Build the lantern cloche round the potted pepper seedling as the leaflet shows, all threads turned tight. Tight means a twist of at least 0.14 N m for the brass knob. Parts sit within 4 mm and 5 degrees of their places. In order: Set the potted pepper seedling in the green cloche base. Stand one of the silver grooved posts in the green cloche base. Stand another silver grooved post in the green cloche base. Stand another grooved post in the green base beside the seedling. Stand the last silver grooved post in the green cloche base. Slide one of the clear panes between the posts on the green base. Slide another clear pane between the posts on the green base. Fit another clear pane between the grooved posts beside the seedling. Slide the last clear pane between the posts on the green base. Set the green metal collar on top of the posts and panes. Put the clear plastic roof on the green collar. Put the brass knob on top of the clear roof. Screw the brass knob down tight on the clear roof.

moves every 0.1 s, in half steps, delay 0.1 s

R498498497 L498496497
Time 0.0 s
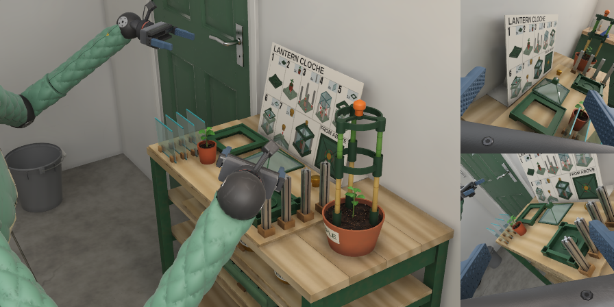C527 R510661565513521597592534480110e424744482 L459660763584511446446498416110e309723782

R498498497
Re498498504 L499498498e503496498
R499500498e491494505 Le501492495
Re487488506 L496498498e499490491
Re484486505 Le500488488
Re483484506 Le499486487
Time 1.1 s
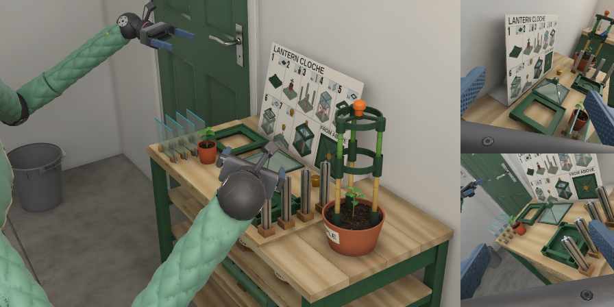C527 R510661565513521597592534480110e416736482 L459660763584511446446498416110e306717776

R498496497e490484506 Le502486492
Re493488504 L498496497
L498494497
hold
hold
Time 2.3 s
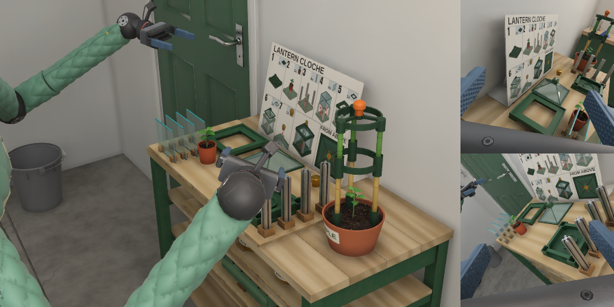C527 R510661564514521597592534480110e413734483 L459659762584511446446498416110e304715776

R493498443500504500500 L526496451500504500500 B501511513
R492496432500506500500e477498477 L533496443500506500500 B501513515
R491498424500508500500 L536498436500508500500 B501515516
R491498419502508499500 L537496430502508499500 B501516517
R492498421500506500500 L538496432500506500500 B501516518
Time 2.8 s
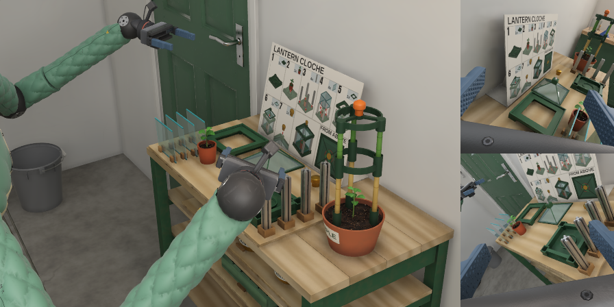C527 R510661564514521597592534479110e411733487 L460660762583511446446498416110e303713785

R492496421500506500500 L537496430500506500500 B501516518
R491496424500506500500e478498476 L537496433500506500500 B500515517
R492498432500506500500 L534498440500506500500 B500514515
R491498440500506500500 L529496447500506500500 B501512513
R494498448 L523496458 B501510511
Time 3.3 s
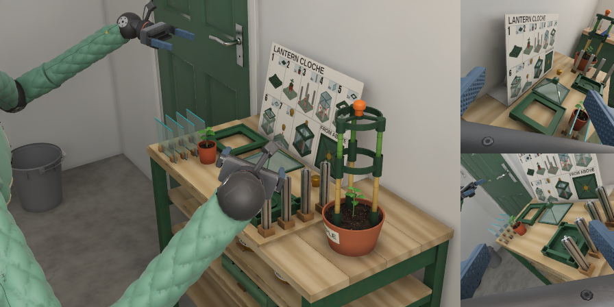C527 R510661564514521597592534480110e409733492 L459660762584512446446498416110e302712793

R497500460500502500500 L518496468500504500500 B500507509
R496498474500502500500 L510496478 B500505506
R496496486 L503496486
hold
hold
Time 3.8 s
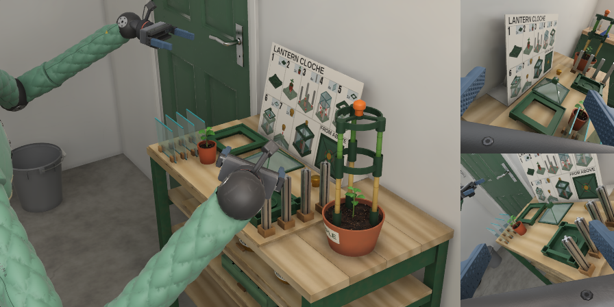C527 R510661564513521597592534480110e409732494 L459660763584512446446498416110e302712795

hold
hold
hold
Re500490488
Re491474461
Re483458438
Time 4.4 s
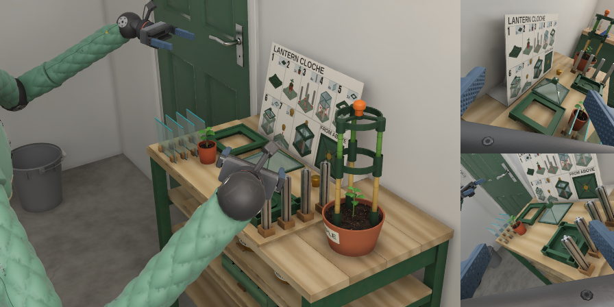C527 R510661564513521597592534480110e408732493 L459660762584512446446498416110e302712795

Re482448432
Re483446433
Re485442437
Re487442440
Re488438442
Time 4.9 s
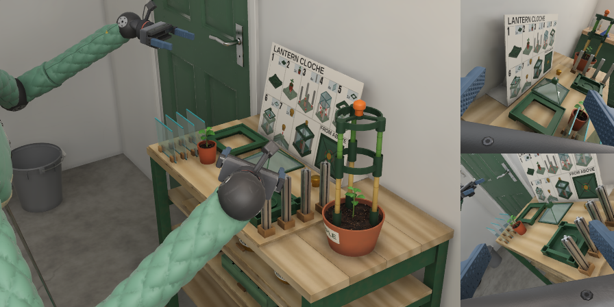C527 R510661564513521597592534480110e402716473 L459659762584512446446498416110e302712795

Re489434443
Re490434450
Re491432451
Re494430455
Re496428458
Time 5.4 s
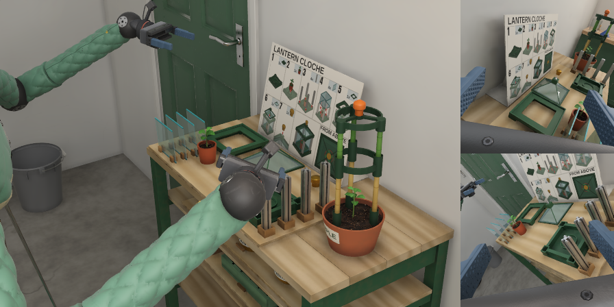C527 R510661564513521597592534480110e398699459 L459659762584512446446498416110e302712795

Re498428462
Re497430464
Re501434471
hold
hold
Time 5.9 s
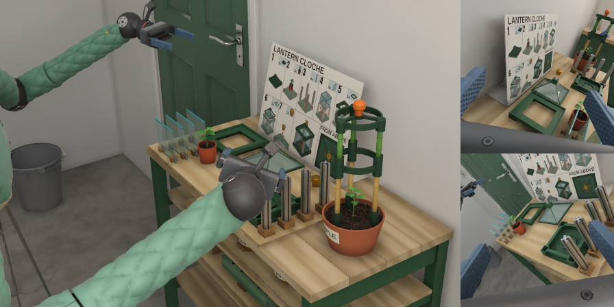C527 R510661564513521597592534480110e397683450 L459659762584512446446498416110e302712795

R497498502
R492502514
R486508532499500498462
R480516556496498498500
R476524576492496498500
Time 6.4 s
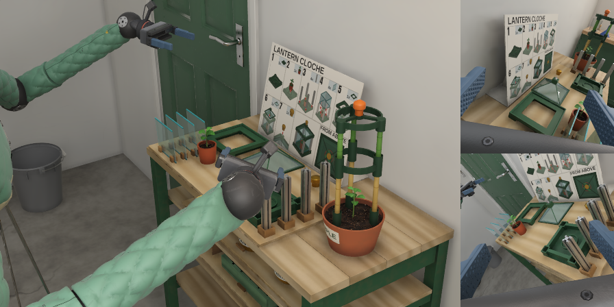C527 R509663568513521597592534480104e398683451 L459659762584512446446498416110e302712795

R472530592488496496500
R469534599484496493500
R466536602481494493500
R465536603481492493500
R467538604483494492500
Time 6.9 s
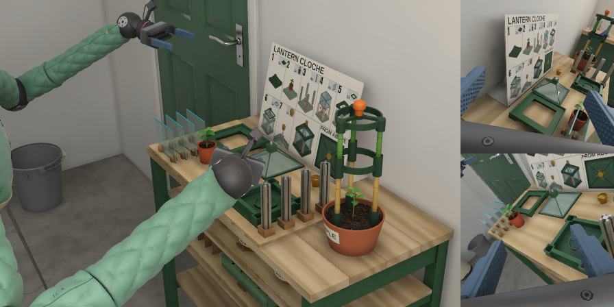C527 R502672592510533594594527480072e409680455 L459660762584512446446498416110e302712795

R467538604483494492500
R466536602481494493500
R468536601482494494500
R466536602484494493500
R468538601484492493500
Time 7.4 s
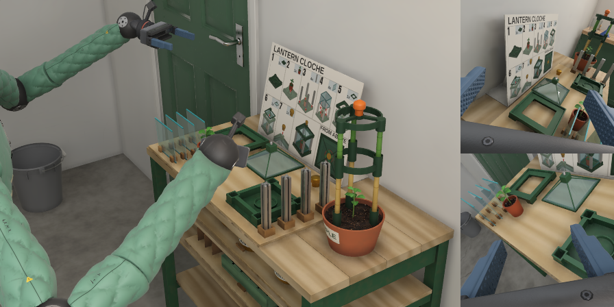C527 R494683619507546588597518482072e425690470 L459660762584512446446498416110e302712795

R467536600481492493500
R469536599481494493500
R468536601481494493500
R468538601484494493500
R470538600484494493500
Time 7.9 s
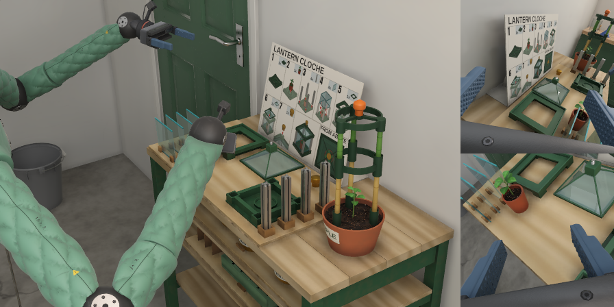C527 R486693646505559581599509487072e440700492 L459660763584512446446498416110e302712795

R469538599482494494500
R470538598481494493500 L498496497
R470538598484494493500
R476538587487494494500
R483536571491496496500
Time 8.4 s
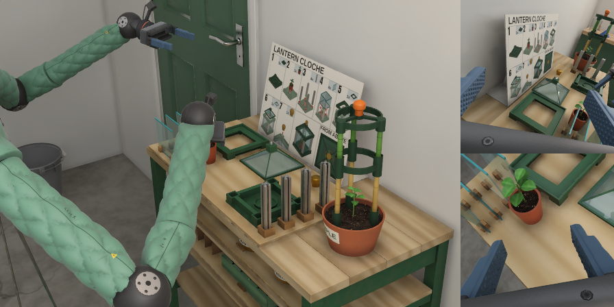C527 R478704672505570571600502491072e452708518 L459660763584512446446497416110e302712795

R488528549
R494520529
R497510511
hold
hold
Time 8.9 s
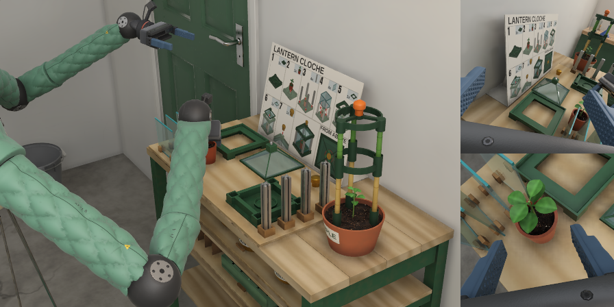C527 R476710682505572569600500493072e453711526 L459660762584512446446498416110e302712795

R499496498
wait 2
R498496497
R498494497
R498494497
hold
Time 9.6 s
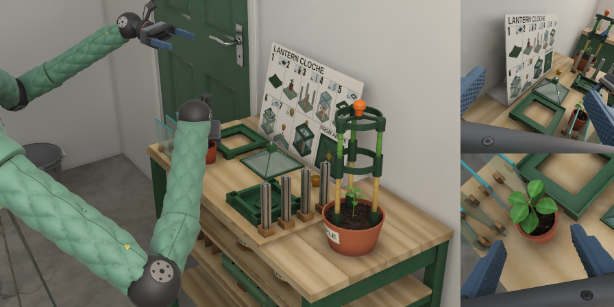C527 R476710682505572569600500493072e453711526 L459660763584512446446498416110e302712795

hold
R499506505
R499516514
R501526525499500498500
R504532530
R504534533
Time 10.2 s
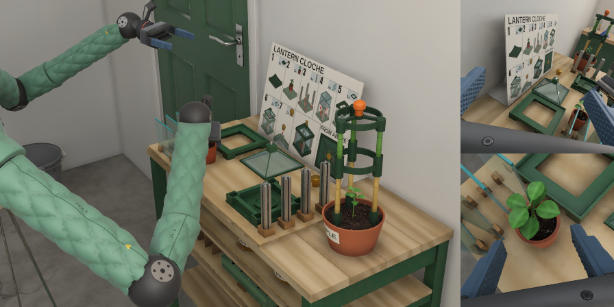C527 R477714686505572569600500493072e453713531 L459660763584512446446498416110e302712795

R503534531
R501526525
R501518518
R500506507
hold
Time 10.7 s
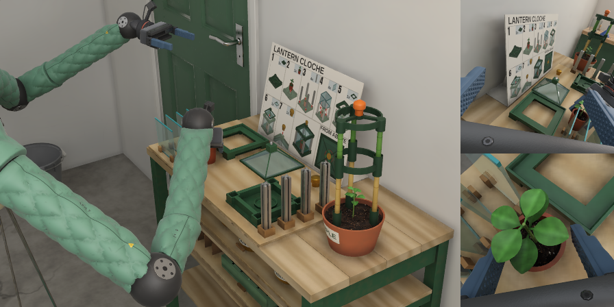C527 R478721693505572569600500493072e452716536 L459660763584512446446498416110e302712795

hold
R499496498500500500497
hold
R499498498500500500497
hold
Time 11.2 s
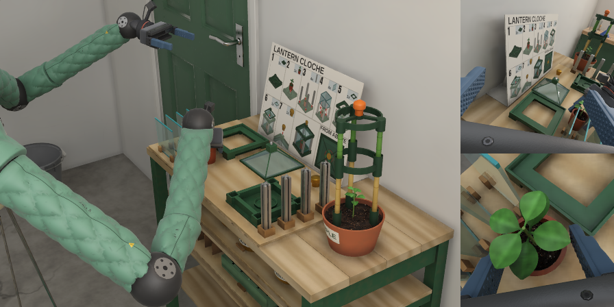C527 R477721693505572569600500493066e452716536 L459660763584512446446498416110e302712795

R498498497500500500497
hold
R499496498500500500497
hold
R499496498502500499497
